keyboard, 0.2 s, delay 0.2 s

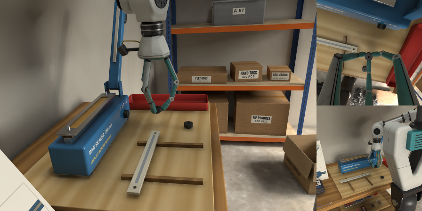R -19 273 683, 0 100 0, 43 0 91, 21, tips 0 -19 199, 14 7 199, -15 7 198. Base. Camera 349, -2 36 93, 100 6 0

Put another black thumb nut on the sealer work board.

> d3 f8 e1 x15
